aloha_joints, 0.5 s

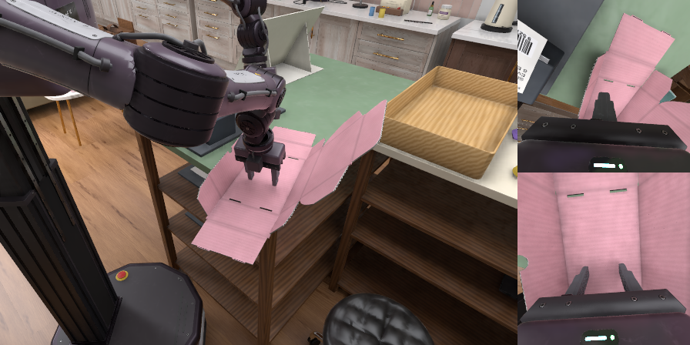R joints 73 19 -103 85 -54 -14 86, 473 20 28, 11 24 -97, 91 -42 0, 55. L joints 84 60 -102 103 -58 3 31, 474 211 114, 8 -32 -94, 98 -17 14, 0. Torso joints 850. Base. Camera 417 -625 544, 6 79 -61, 100 -6 1
[1.460, 1.044, -1.781, 1.802, -1.006, 0.061, 0.541, 0.00, 1.271, 0.328, -1.794, 1.481, -0.948, -0.249, 1.506, 0.50, 0.850, 0.000, 0.000, 0.000]

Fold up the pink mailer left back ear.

[1.485, 0.755, -1.836, 1.182, -1.024, 0.423, 0.234, 0.00, 1.239, 0.305, -1.810, 1.425, -0.915, -0.248, 1.472, 0.50, 0.849, 0.000, 0.000, 0.000]
